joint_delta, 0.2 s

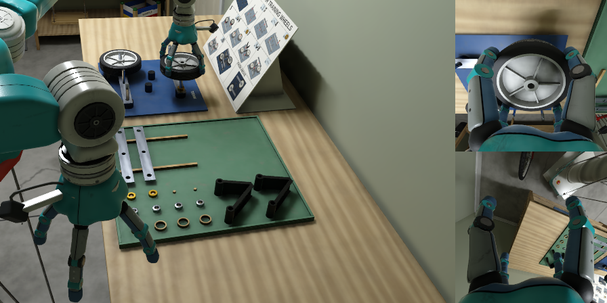R joints 134 57 -115 90 -46 83 130, 460 -210 1175, -1 0 -100, -7 100 0, 126, tips 0 -73 123, 72 0 123, 0 72 123, -72 0 123. L joints 73 107 -91 83 -70 74 -31, 341 666 969, -1 0 -100, 95 -31 -1, 122, tips 0 69 124, 68 0 124, 0 -66 123, -67 0 124. Torso joints 443. Base. Camera 666 -617 1677, -10 79 -61, 98 19 9

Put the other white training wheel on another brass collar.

L501500501501500501501485t501481504i471500504m504532502r530500503 B500500500
